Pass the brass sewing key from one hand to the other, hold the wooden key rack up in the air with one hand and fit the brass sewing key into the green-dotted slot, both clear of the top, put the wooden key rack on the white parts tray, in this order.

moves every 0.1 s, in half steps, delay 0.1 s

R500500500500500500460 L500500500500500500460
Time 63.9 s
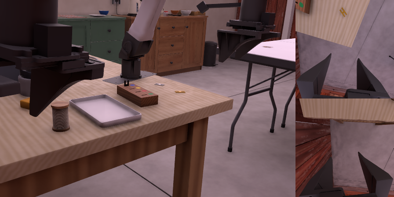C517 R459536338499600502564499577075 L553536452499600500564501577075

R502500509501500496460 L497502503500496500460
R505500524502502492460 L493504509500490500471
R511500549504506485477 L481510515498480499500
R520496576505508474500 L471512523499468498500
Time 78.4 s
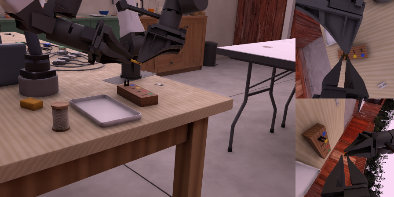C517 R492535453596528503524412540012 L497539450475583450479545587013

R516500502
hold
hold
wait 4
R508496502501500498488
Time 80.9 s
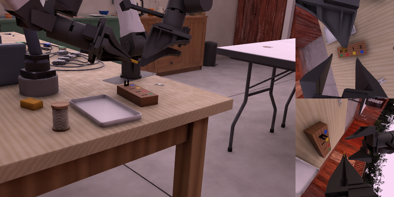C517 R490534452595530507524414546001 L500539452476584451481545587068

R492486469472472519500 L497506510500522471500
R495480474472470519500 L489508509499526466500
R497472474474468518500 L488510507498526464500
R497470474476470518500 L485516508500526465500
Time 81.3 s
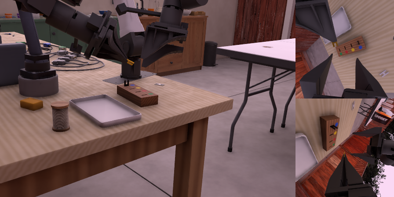C517 R488534448588544516525427563001 L499539453483587454500547588068

R498476472474470518500 L485520510501524467500
R496486472474470519500 L486520513501526467500
R496488472473470521500 L487518511501526467500
R496486472473470521500 L487516509502526465500
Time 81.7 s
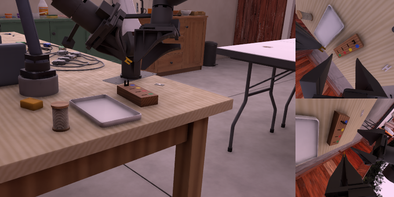C517 R487532443578557523520440578001 L497542455493589455521545587068

R498488472473470521500 L487516509501524467500
R496494470471470521500 L487516509501524467500
R494498469471470523500 L488516507501524467500
R494496469471470523500 L486514506501526467500
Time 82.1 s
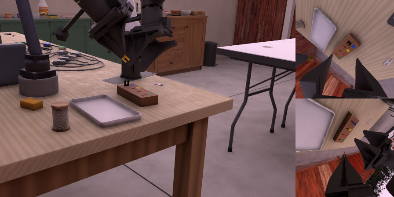C517 R486531438566570526512456589001 L494544456504590456540538583068

R494492469473470521500 L486516506501526467500
R494490469473470521500 L486516506499526466500
R494490469473470521500 L486514506499524466500
R495490467473470521500 L486512506501524469500
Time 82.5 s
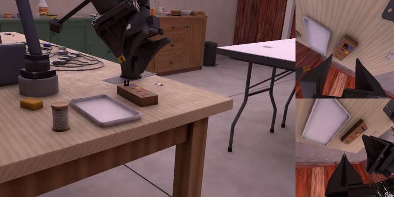C517 R485530433552582524500472596001 L492546457514588456558529576068

R497490466473470521500 L486512504501522469500
R498488464471470521500 L484514504501522469500
R497490466471470521500 L486518506501522469500
R497490468474472519500 L487520509504522470500
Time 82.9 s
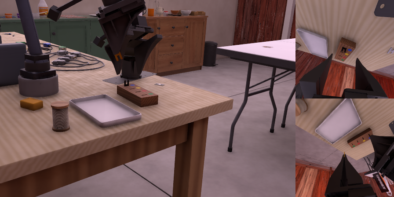C517 R484528428538591518485487598001 L489548458524585454572516567068

R498494472479478517500 L490520507505518476500
R500494479484484512500 L493516504503512482500
R499498487490490507500 L497510503501506490500
hold
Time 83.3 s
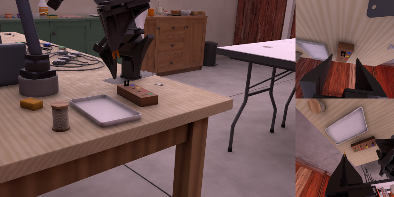C517 R483527424528595511473496596001 L487550459530583452580505560068

hold
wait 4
L506508500499498498500
L511514499494498498500
L509526496
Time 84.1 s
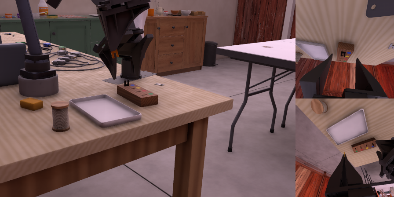C517 R482526424527596511472497596001 L488551460531582452580504559068

L507536496494498498500
L505542497
L506544500501498496500
L506538502
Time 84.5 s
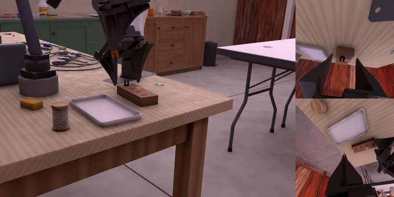C517 R482526424527596511472497596001 L488556459531581450580506560068

L506528502
hold
L505510504502500499500
hold
